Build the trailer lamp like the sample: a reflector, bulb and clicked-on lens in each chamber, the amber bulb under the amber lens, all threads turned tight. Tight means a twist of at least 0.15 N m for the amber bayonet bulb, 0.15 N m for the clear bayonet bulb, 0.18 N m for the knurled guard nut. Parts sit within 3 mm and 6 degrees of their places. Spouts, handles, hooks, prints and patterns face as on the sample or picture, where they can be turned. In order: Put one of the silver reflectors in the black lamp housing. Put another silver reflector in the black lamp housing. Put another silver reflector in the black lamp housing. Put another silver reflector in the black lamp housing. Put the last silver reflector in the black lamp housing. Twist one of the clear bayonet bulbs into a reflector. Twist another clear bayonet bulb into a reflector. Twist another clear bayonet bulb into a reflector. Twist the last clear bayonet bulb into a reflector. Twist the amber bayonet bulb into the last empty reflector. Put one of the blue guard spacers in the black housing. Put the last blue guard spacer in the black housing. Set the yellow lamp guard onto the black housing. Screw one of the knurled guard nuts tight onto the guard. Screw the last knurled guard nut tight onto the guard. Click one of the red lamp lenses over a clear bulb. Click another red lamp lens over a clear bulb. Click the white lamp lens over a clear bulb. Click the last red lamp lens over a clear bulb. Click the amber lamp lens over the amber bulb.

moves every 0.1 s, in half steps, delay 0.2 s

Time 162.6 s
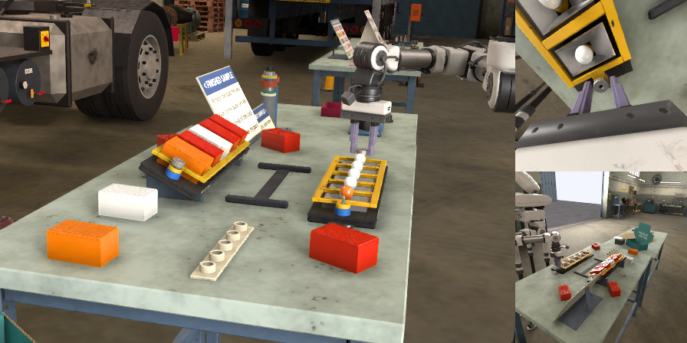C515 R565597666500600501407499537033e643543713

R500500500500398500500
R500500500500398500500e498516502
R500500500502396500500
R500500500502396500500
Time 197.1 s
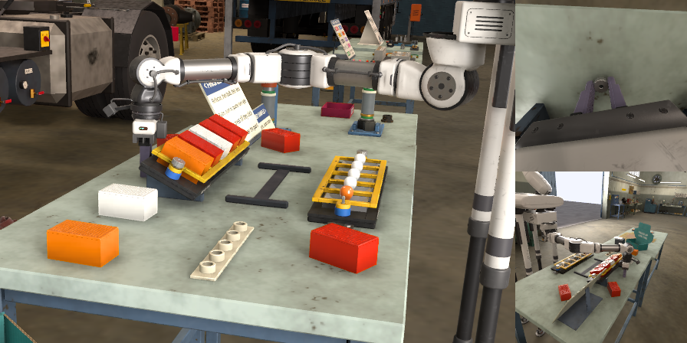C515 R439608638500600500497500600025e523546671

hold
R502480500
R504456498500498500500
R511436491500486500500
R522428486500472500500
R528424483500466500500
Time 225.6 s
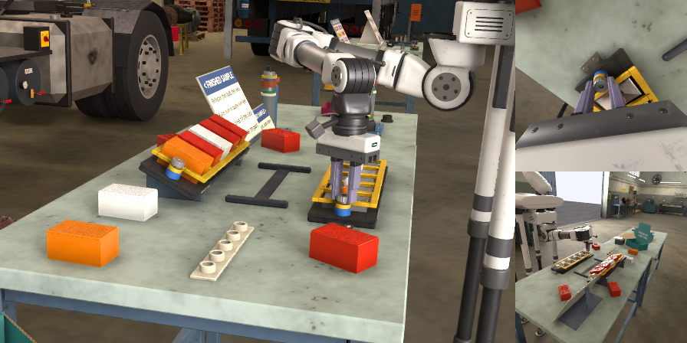C515 R541597568500600500425500566025e518530654

R500500500500606500500e504484498
R500500500500606502500
R500500500500606502500
R500500500500606500500
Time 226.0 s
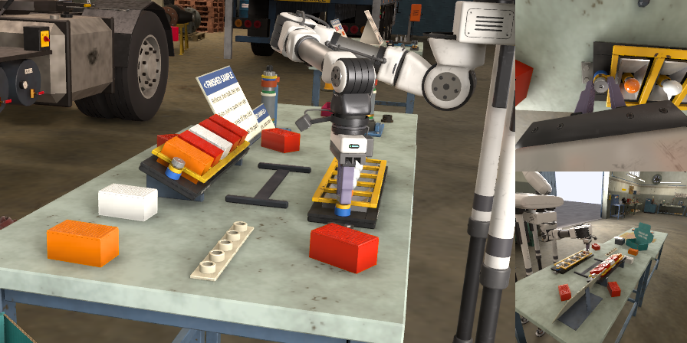C515 R541597568500600501505499600025e519526654

R500500500500600500510e504482498
R500500500500562500508
R500500500500522500500
hold
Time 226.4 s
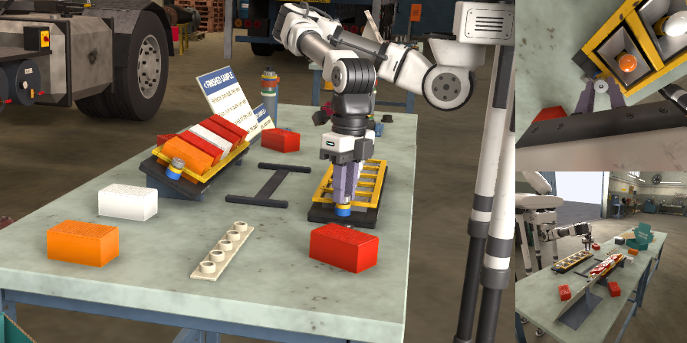C515 R541597568500600501567500574025e520521653

hold
hold
hold
hold
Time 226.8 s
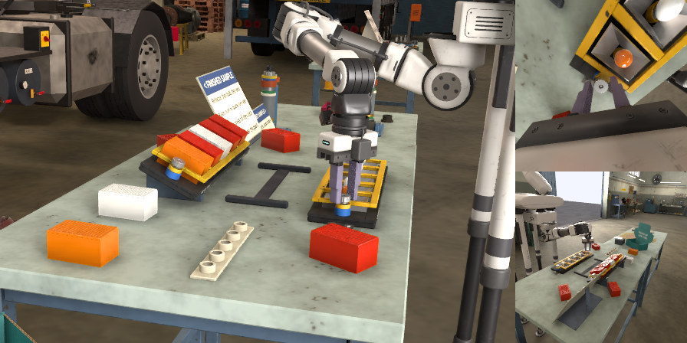C515 R541597568500600501580500560033e520521653

R500500500500456500500
R500500500500410500500
R500500500500392500500
R500502500500392500500
R500500500500392500500
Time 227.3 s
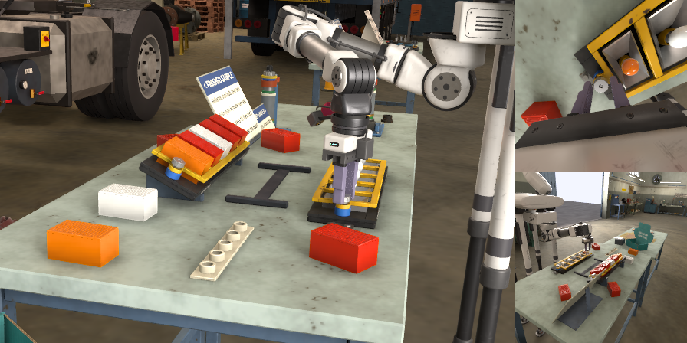C515 R541597568500600501547500588033e520523653

R500500500500392500500
R500500500500390500500
R500500500500390500500
R500500500500392500500
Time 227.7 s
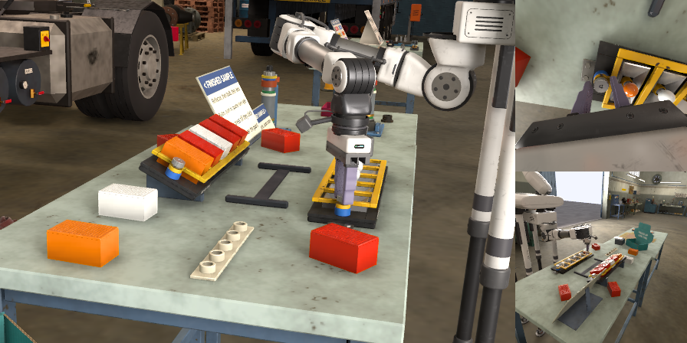C515 R541597568500600500469500595033e518527654

R500500500500392500500
R500500500500392500500e496526502
R500500500500392500500
R500500500500392500500
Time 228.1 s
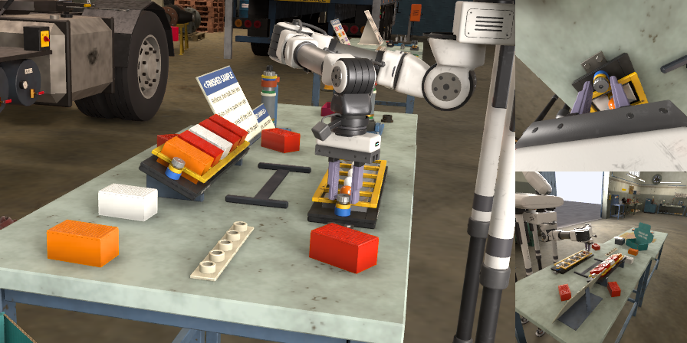C515 R541597568500600500409500542033e518531654

R500500500500392500500
R500500500500392500500
R500500500500390500500
R500500500500390500500
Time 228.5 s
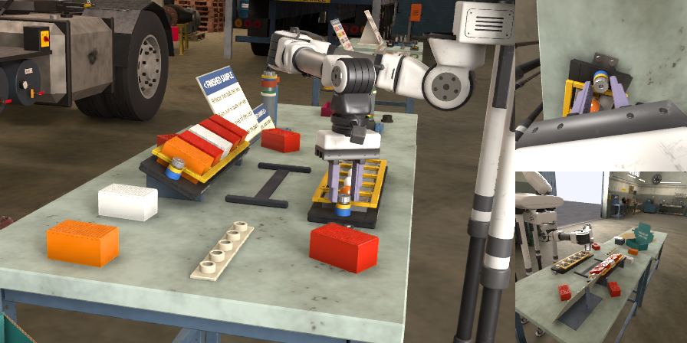C515 R541597568500600500407500463033e517536655

R500500500500392500500
R500500500500392500500
R500500500500392500500
R500500500500392500500
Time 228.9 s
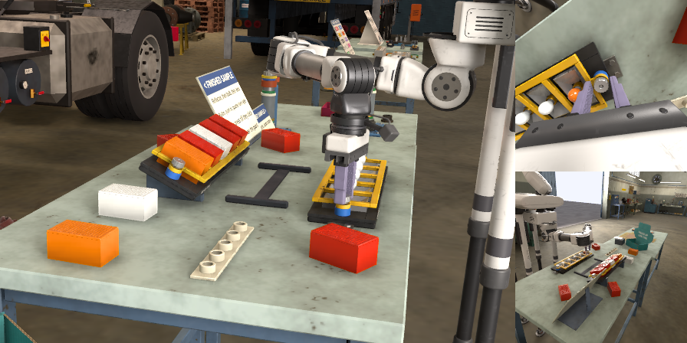C515 R541597568500600500454500411033e517539655

R500500500500392500500
R500500500500392502500
R500502500500392502500
R500500500502390500500
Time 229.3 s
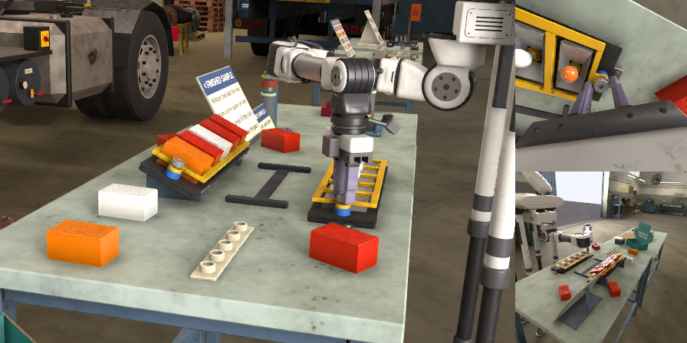C515 R541597568500600500533500406033e516541654

R500500500502390500500e499514494
R500500500500392500500
R500500500500400500500
R500500500500436500500
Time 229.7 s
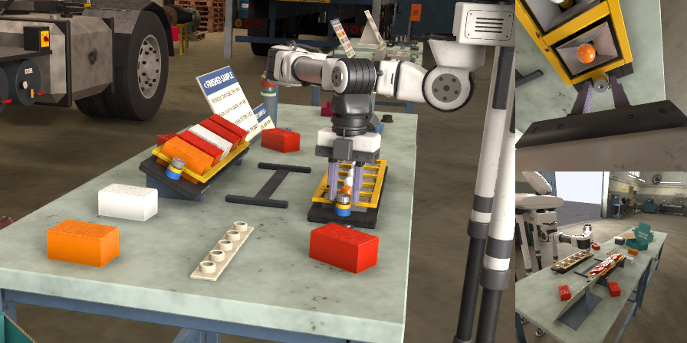C515 R541597568500600500592501460033e516544654

R500500500
hold
R500500500500500500487
hold
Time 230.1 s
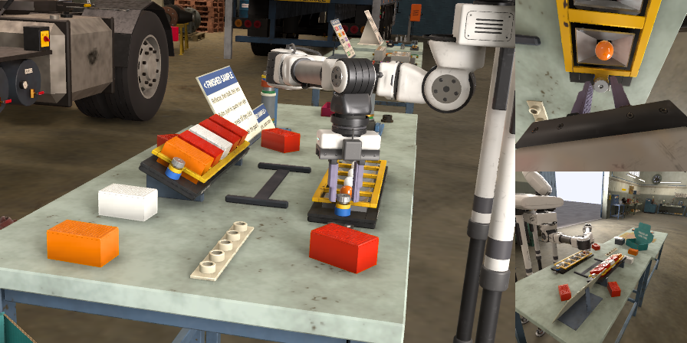C515 R541597568500600500600500507033e516545654

hold
hold
R500500500500502500491
hold
R500500500500500500500
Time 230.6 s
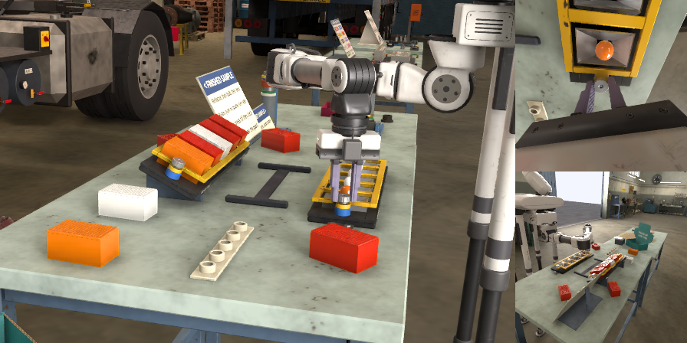C515 R541597568500600500600500508025e516545654

hold
hold
R500500500500544500500
R500500500500588500500
R500500500500604500500
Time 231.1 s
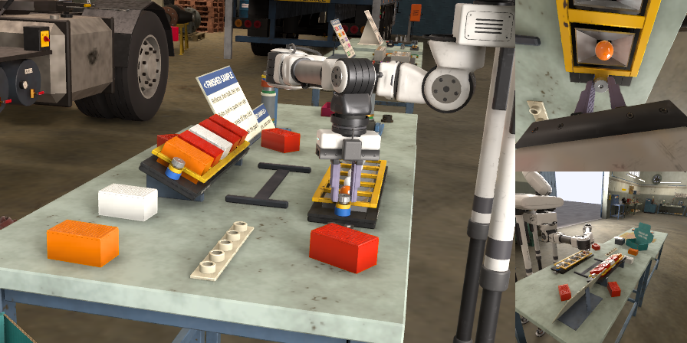C515 R541597568500600500600500507024e516545654

R500500500500606500500
R500500500500608500500e500494502
R500500500500606500500
R500500500500606500500
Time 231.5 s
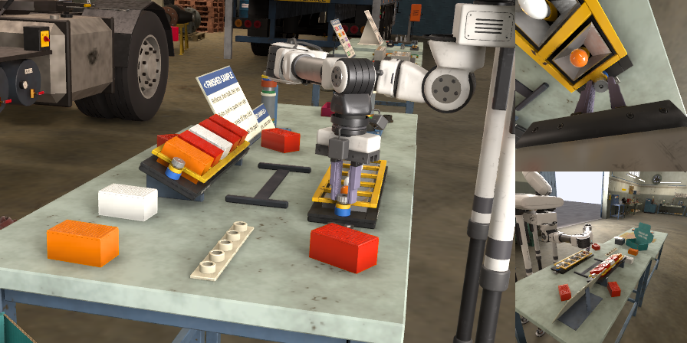C515 R541597568500600500573500432024e516542654

R500500500500606500500
R500500500500606500500
R500500500500606500500
R500500500498606500500
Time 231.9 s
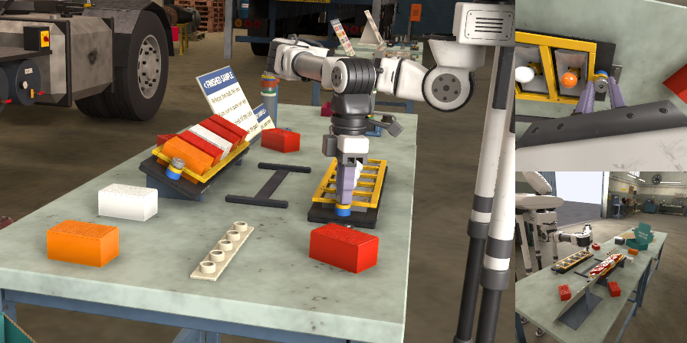C515 R541597568500600501503501400024e517540654

R500500500498608500500
R500500500500608500500e502488500
R500500500500606500500
R500500500500606500500
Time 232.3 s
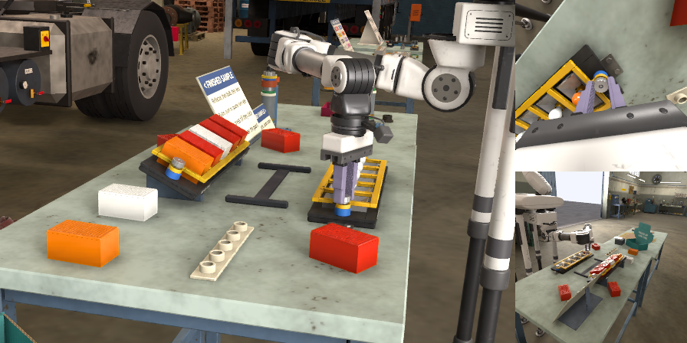C515 R541597568500600500430500429024e517536654

R500500500500606500500
R500500500500606500500
R500500500500606502500e502486500
R500500500500606502500
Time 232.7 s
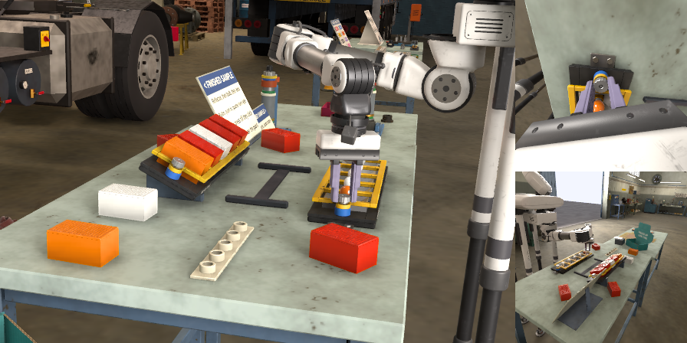C515 R541598568500600500400500500024e518532654

R500500500500606500500
R500500500500606500500
R500500500500606500500
R500500500500606500500
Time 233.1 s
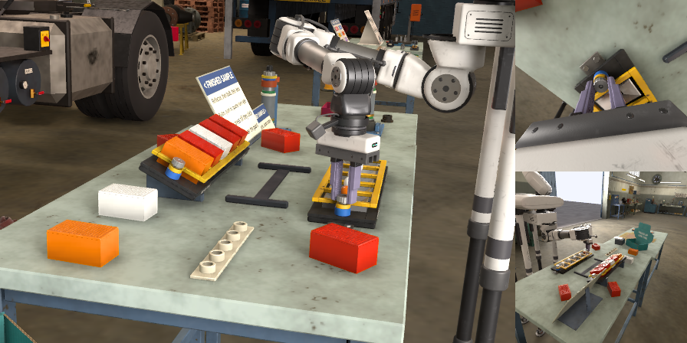C515 R541598568500600500423500564024e518528654

R500500500500608500500
R500500500500608500500e506478497
R500500500500606500500
R500500500500606500500
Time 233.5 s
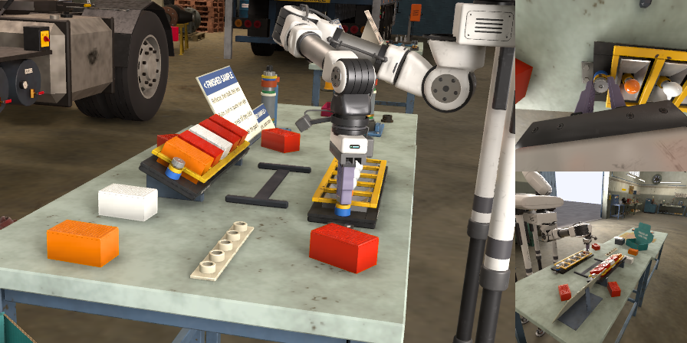C515 R541598568500600500493500600024e520522654

R500500500500602500500
R500500500500566500500
hold
R500500500500506500500
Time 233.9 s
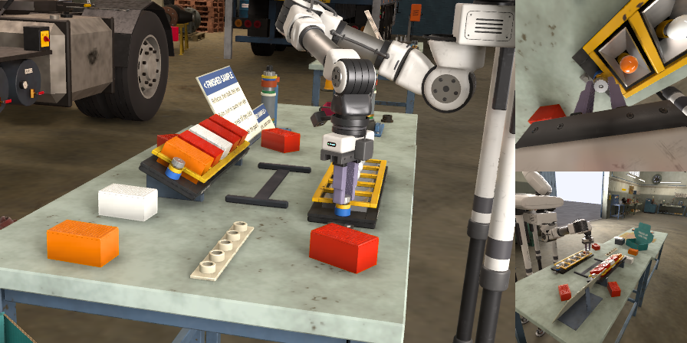C515 R541598568499600500569500573025e522517653

hold
hold
R500500500500500500513
hold
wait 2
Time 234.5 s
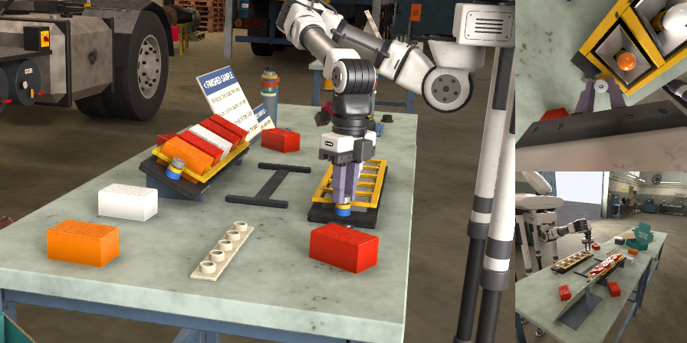C515 R541598568499600500572500570024e522516653

hold
hold
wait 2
R500482500e501502506
R495464505500500500540e502508516
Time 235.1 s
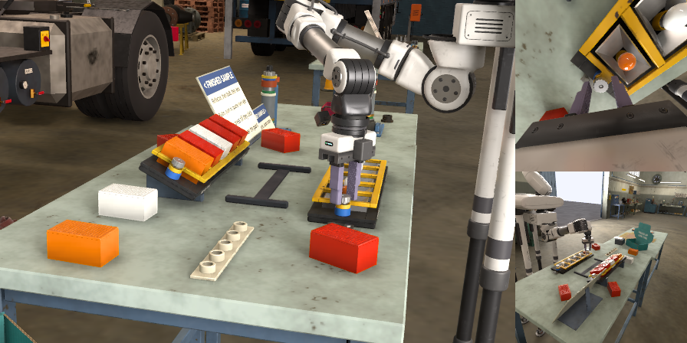C515 R541598568499600500572500570037e522516653

R478460530500492500540e511510546
R459464554500484500540e524506571
R447468570500480500540e534508587
R441470576500478500540
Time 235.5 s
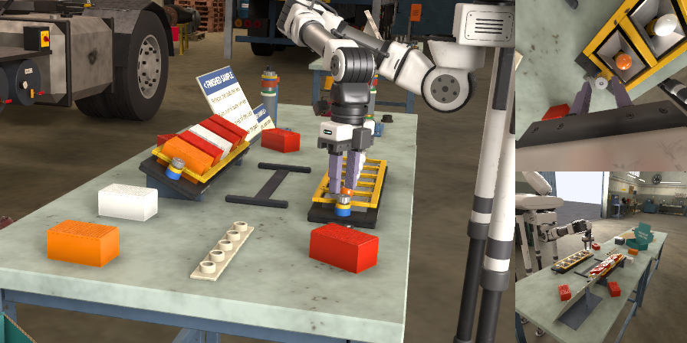C515 R539592570499600500570500571037e523517658

R440472580500478500540
R440472580502478500531
R440472580502478500500
R439472577500476500500
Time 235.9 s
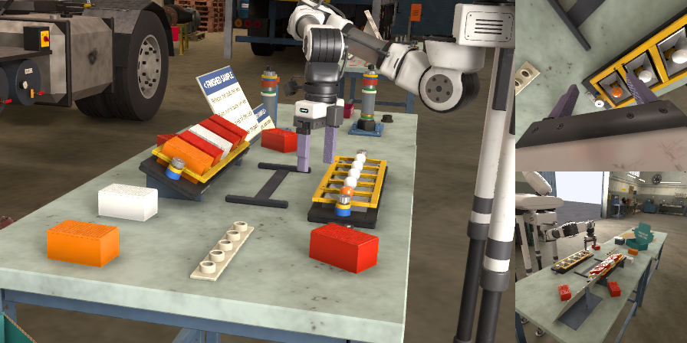C515 R527585587500600500558500581093e532519677

R438474579500476500500
R440476580502478502500
R440480580502478502500
R438482581500476500500
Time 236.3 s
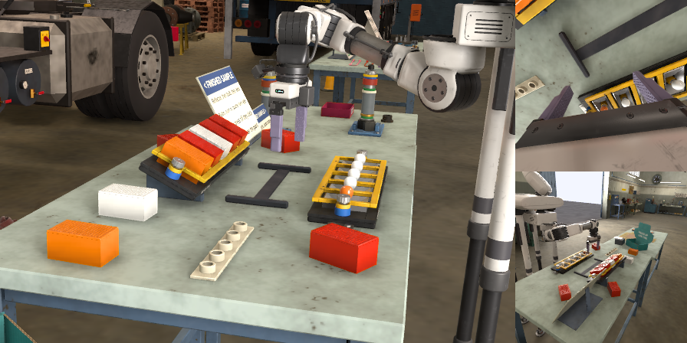C515 R515579602500600500545500589110e541523690

R436486581500476500500
R436490581502478502500
R438494581502478502500
R438496581500476500500
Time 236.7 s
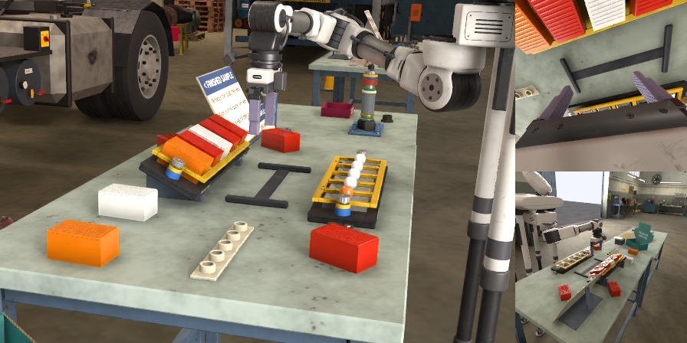C515 R501575622500600500527500596110e548526698

R438498581500476500500
R436500581502478502500
R436500581502478502500
R438500583500478500500
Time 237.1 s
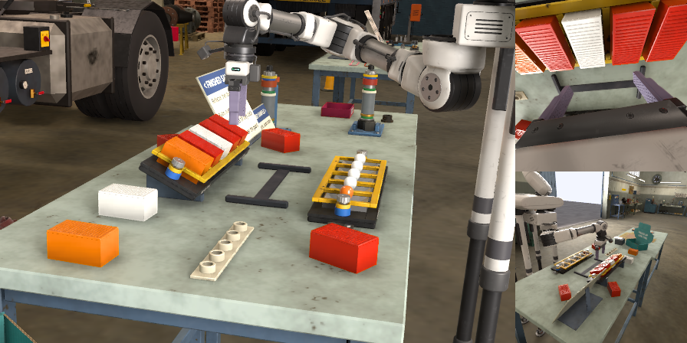C515 R487574640500600500510500600110e552529702

R438500583500476500500
R436500581502476502500
R436498579502478502500
R436500581502478502500
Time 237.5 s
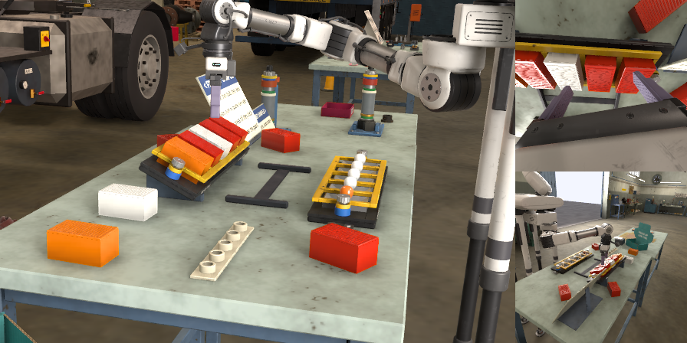C515 R476574656501600499495501600110e551532702

R436502581500478502500
R436508579500480502500
R439522575502476502500
R446538568502472502500
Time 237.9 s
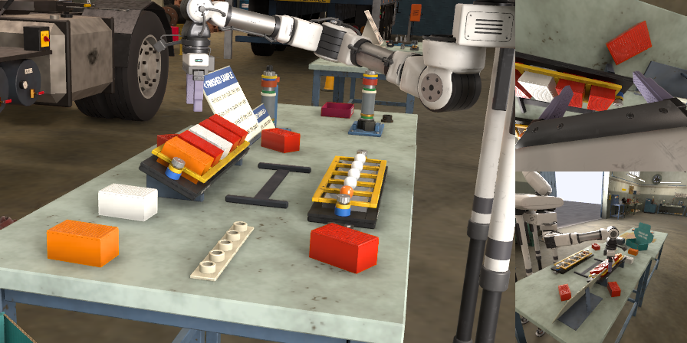C515 R461574677500600499476501597110e547532698

R463556542502474502500
R482566518502476502500
R494556503502482500500
R498540500502490500500
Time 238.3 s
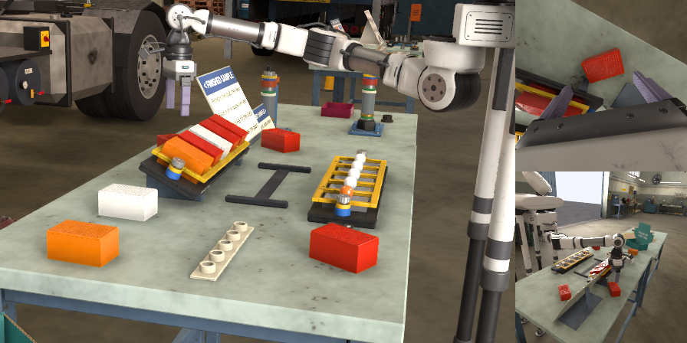C515 R451582691500600499459501591110e540536693

R498520498
hold
hold
R500514498
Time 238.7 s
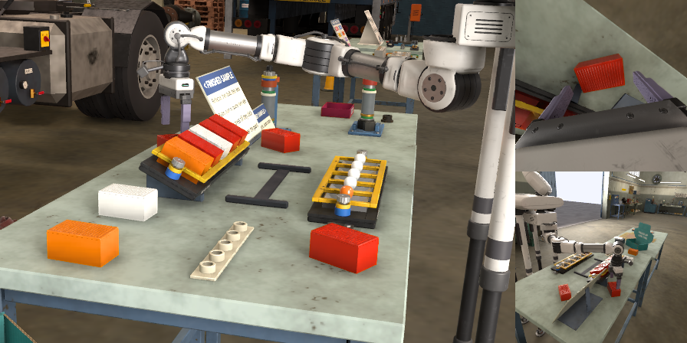C515 R450592692500600500450500587110e539541693

R500530498
R500538500
R500536500
R500534500
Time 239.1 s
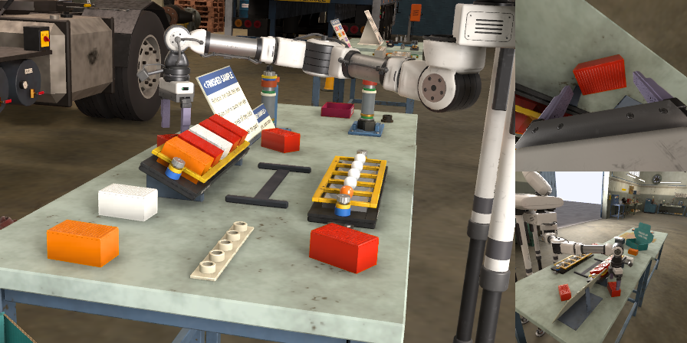C515 R450594691500600500451500587110e540542694

R500528502
R500516500
R500506500
hold
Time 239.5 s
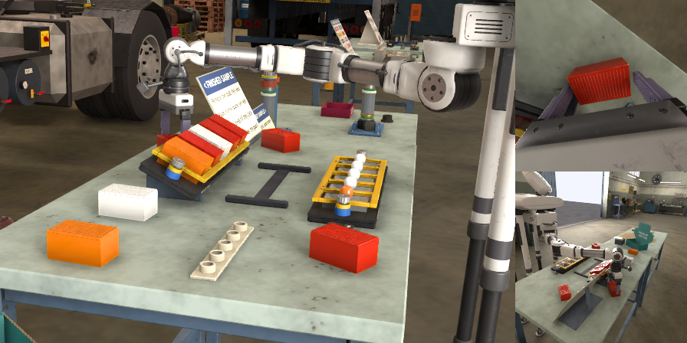C515 R450602691500600500451500587110e540546694

R500500500500500500476
hold
hold
hold
hold
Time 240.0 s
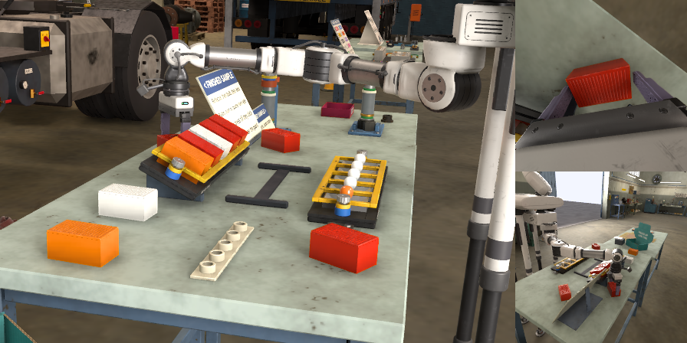C515 R450603691500600500451500587110e540546694

hold
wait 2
R500480500500500500490
R502456500
R502428500
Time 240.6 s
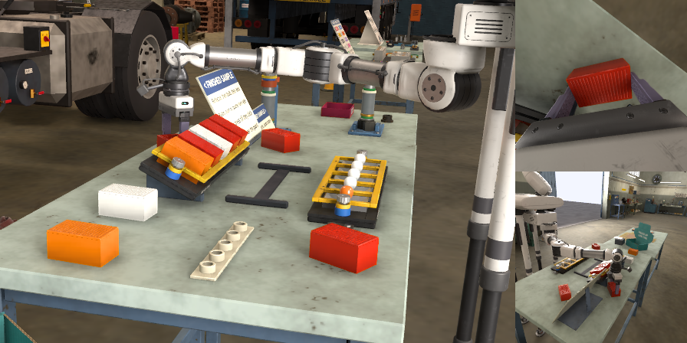C515 R450603691500600500451500587093e540546694

R500408500
R500396498
R500396498
R500404500
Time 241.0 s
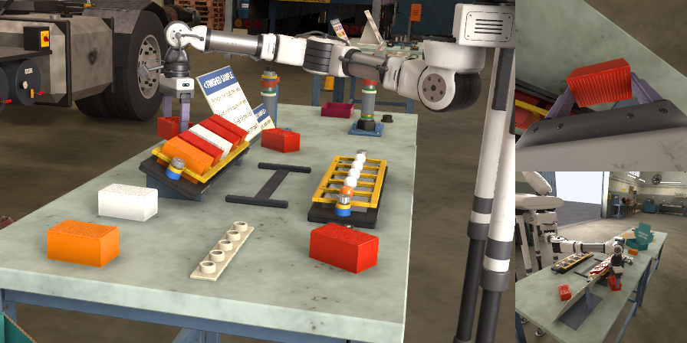C515 R450588692500600500451500587093e540539693

R500416500
R500438498
R500460500
R500480500
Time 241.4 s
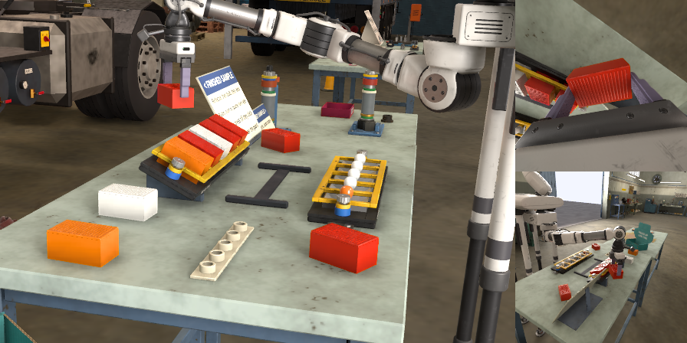C515 R450569691500600500451500587093e538528689

hold
hold
hold
hold
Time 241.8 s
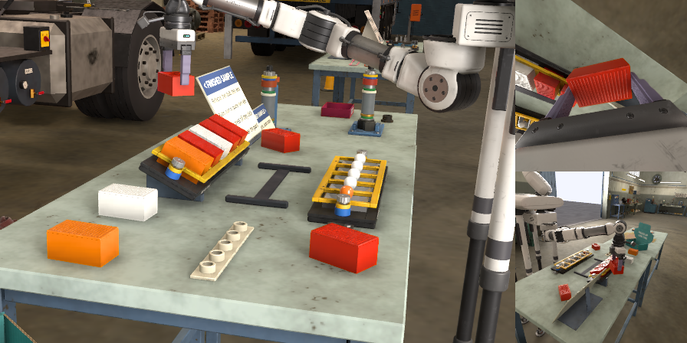C515 R450562691500600500451500587093e537525687

hold
R500502502
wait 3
B496501500
B485506500
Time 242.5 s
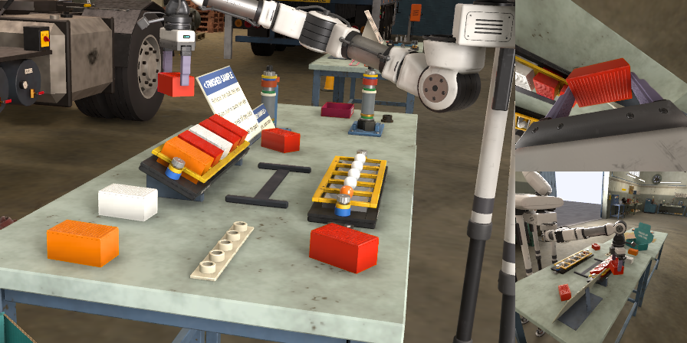C515 R450562692500600500451500587093e537526687

B471511500
B459516500
B451519500
B449520500
